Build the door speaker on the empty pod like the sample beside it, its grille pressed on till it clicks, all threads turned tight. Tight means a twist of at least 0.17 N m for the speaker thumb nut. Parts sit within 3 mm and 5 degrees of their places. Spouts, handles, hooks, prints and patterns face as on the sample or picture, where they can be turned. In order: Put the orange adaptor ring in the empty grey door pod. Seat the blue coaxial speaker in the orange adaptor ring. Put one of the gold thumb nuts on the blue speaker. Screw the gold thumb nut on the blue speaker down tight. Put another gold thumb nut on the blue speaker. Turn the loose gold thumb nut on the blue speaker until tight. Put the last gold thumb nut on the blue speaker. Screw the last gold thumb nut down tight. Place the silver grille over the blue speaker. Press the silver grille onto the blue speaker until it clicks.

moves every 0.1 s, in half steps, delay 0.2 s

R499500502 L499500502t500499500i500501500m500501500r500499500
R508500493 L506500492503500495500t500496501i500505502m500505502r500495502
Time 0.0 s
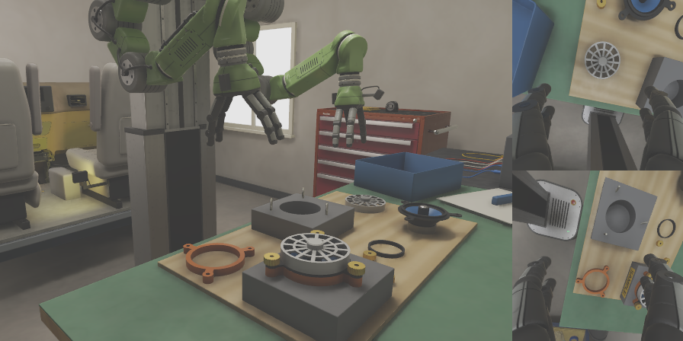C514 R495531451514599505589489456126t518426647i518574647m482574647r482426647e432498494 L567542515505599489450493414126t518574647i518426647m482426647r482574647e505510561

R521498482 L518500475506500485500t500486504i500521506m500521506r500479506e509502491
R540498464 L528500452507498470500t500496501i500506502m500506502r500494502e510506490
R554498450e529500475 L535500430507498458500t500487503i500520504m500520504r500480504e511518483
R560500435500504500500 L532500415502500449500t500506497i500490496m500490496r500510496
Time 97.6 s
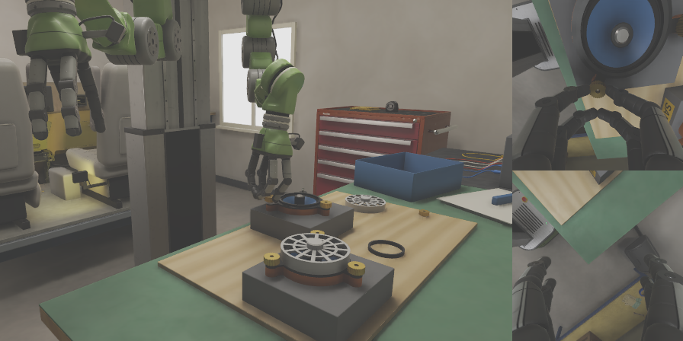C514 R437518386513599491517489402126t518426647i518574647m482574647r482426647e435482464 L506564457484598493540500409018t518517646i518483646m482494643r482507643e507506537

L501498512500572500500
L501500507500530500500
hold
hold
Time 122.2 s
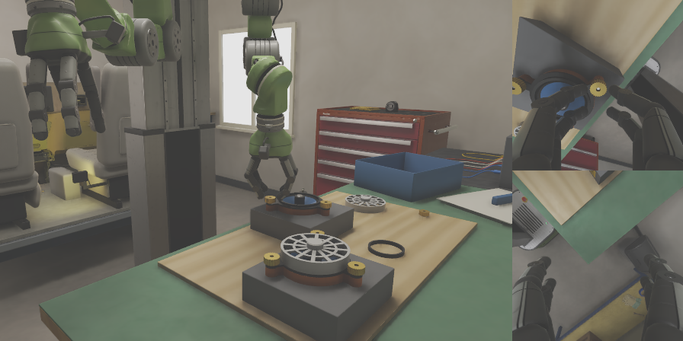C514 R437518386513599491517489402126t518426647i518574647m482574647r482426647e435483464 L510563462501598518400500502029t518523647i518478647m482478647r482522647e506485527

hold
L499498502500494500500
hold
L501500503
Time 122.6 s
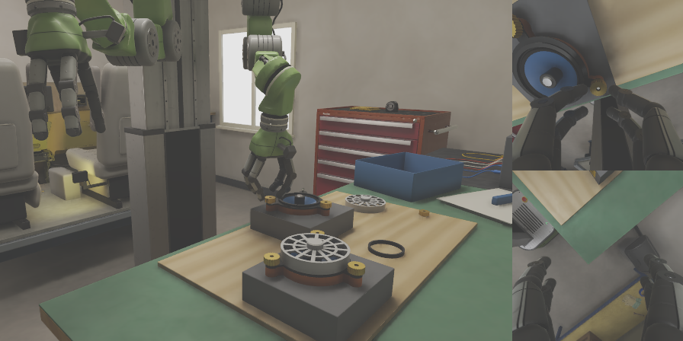C514 R437518386513599491517489402126t518426647i518574647m482574647r482426647e435483464 L508563462493598516409501460029t518523647i518478647m482478647r482522647e506483527

Lt500496500i500503500m500503500r500497500
L500504504t500494500i500505500m500505500r500495500
L498506504497502501500t500494500i500505500
Lt500497500i500505500m500505500r500495500e500510504
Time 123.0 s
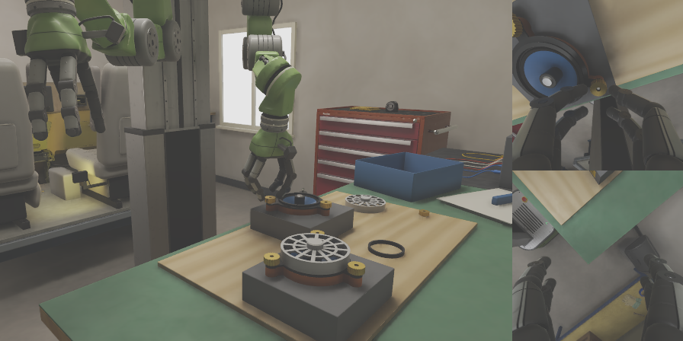C514 R437518386513599492517489402126t518426647i518574647m482574647r482426647e435483464 L508563462493598516409501459026t518521647i518479647m482479647r482521647e506483527

Lt500496499i500504499m500503499r500497499
Lt500493497i500510496m500508497r500492497
L501500503t500488495i500516493m500513494r500487494
Re501498498 L501502503500508500500t500488495i500517493m500513495r500487495e501512498
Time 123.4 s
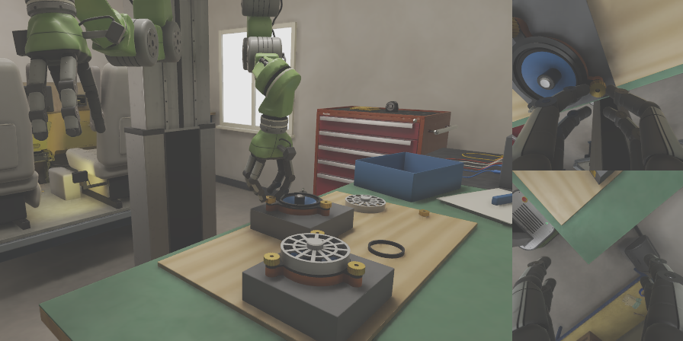C514 R437518386513599491517489402126t518426647i518574647m482574647r482426647e435483464 L508564462493599515408500460020t518518647i518482647m482484646r482516646e506485528

Re500496500 L503500504500524500500t500487495i500518493m500510496r500490496e498524499
L509498505500562500500
Re499500502 L513500505500598500500m500505498r500495498e493526501
L515500501500616500500e491526504
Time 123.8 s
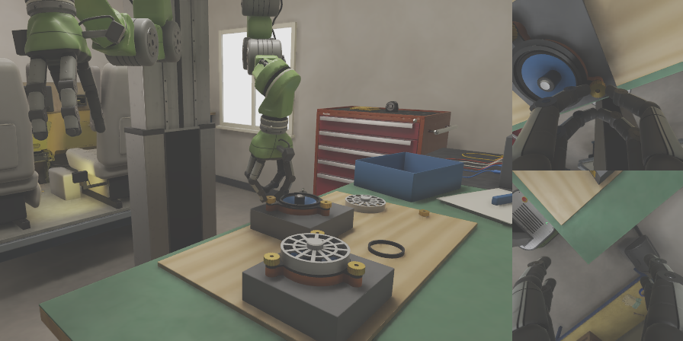C514 R437518386513599491517489402126t518426647i518574647m482574647r482426647e435482464 L509564462495599516404500471018t518517647i518483646m482494642r482506642e506488528

Re499502497 L514500499500618500500e491528509
L514500496500620500500
L511500492500620500500
L509500491500620500500
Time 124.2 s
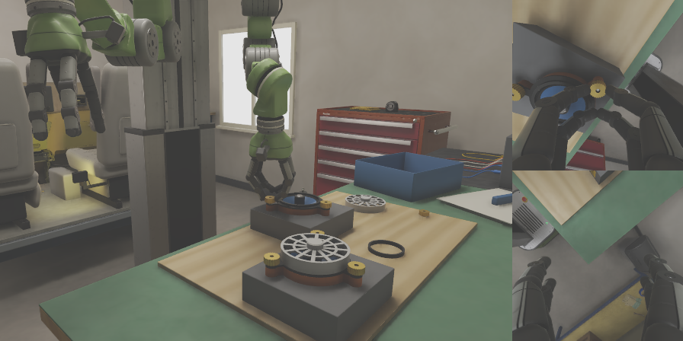C514 R437518386513599491517489402126t518426647i518574647m482574647r482426647e435483464 L512564462508599515413500550018t519517647i518483646m482494642r482506642e504494530

L506500489500620500500
L504500488500620500500
L500500487500622500500
L498500487500622500500
